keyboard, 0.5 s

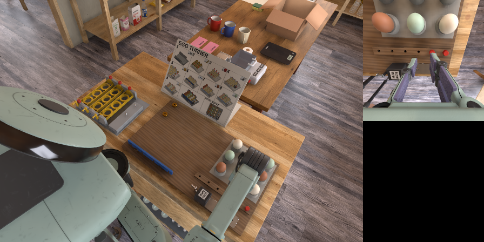R 245 878 334, -1 100 0, 81 1 -59, 30. Base. Camera 985, 3 80 60, 100 -4 0

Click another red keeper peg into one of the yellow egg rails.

> d17 f42 s11
